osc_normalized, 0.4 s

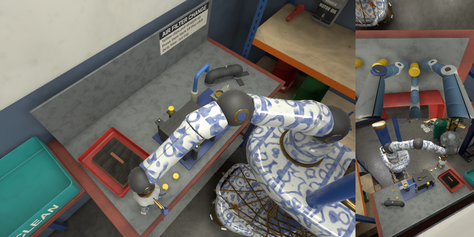R 362 507 852, 1 0 -100, 51 86 0, 33, tips 0 -25 146, 21 12 146, -21 13 147. Base. Camera 161 575 1725, 36 -39 -85, -73 -69 1

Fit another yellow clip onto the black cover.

[0.000, 0.000, 0.000, 0.000, 0.000, 0.000, 0.66, 0.000, 0.031, 0.000, -0.027, -0.014, 0.002, 0.025, -0.020, 0.000, 0.000, 0.000, 0.000]
